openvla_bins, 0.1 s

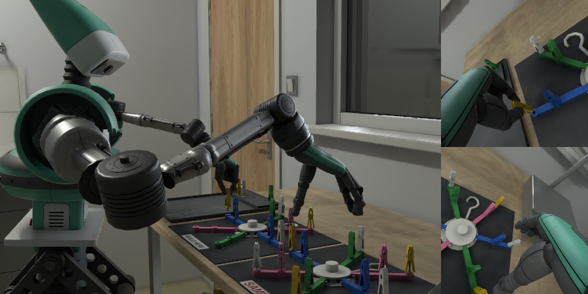R 205 122 1019, 2 99 13, 99 -3 14, 96, tips 15 -12 123, 21 106 124, 4 106 125, -13 107 122, -28 104 102. L 23 138 1630, 3 99 15, -88 10 -46, 0, tips 15 -36 124, 16 -57 125, 6 -45 63, -10 -42 56, -22 -42 51. Base. Camera 441, -2 -99 -13

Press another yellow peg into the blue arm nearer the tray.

128 128 128 128 128 128 255 128 128 128 128 128 128 128 128 128 128 128 128 128 128 128 128 131 128 128 128 128 0 128 128 128 128 128 128 128 128 128 128 128 128 128 128 128 128 128 128
